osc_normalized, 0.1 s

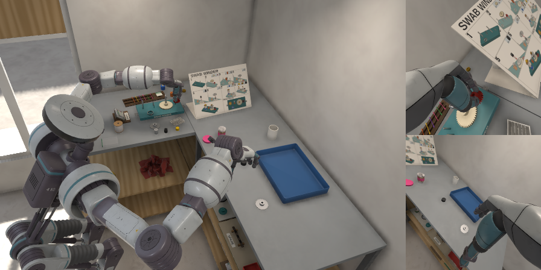R 661 -496 315, 0 0 -100, 100 0 0, 119, tips 21 -14 152, 30 130 154, 6 130 155. L 925 356 108, 0 0 -100, -81 -59 0, 11, tips 22 -42 153, 33 -73 155, 9 -73 154. Base. Camera -129 -1147 1387, 49 57 -66, 78 -63 4

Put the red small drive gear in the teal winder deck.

[0.000, 0.000, 0.000, 0.000, 0.000, 0.000, -1.00, 0.000, 0.000, 0.000, 0.000, 0.000, 0.000, 0.000, 0.000, 0.000, 0.024, 0.063, -0.028, 0.002, -0.001, 0.049, 1.00, 0.000, 0.000, 0.000, 0.000, 0.000, 0.000, 0.000, 0.000, 0.000, 0.000, 0.000, 0.000]
